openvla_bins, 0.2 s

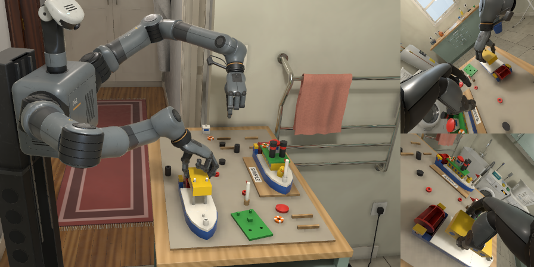R -7 128 1404, -5 91 41, 98 -4 20, 52, tips 17 12 124, 27 81 124, 6 81 124, -14 43 56. L 108 -80 1547, -6 91 42, -13 -42 90, 19, tips 16 -22 124, 26 -71 125, 6 -44 75, -13 -40 66. Base. Camera 1711, 4 -90 -42

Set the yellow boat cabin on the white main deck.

127 146 137 128 128 128 100 128 128 128 128 128 128 128 128 128 128 128 128 128 128 128 128 128 128 52 128 128 128 128 128 128 128 128 128 128 128 128 128 128 128
